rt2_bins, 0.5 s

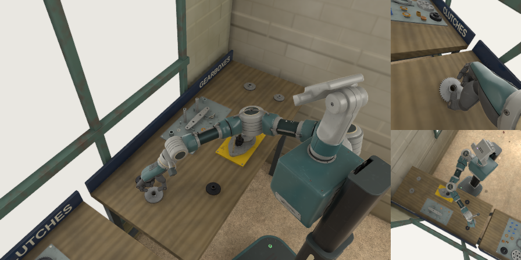R 445 377 30, -21 12 -97, 51 86 0, 23, tips 17 21 106, 17 73 108, 7 44 74, -10 40 66, -21 39 60. Base. Camera -183 626 1091, 55 -40 -73, -59 -81 0

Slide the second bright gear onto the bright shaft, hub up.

0 128 127 128 128 128 128 193 128 128 128 128 128 128 128 128 128 128 128 128 128 128 128 128 128 128
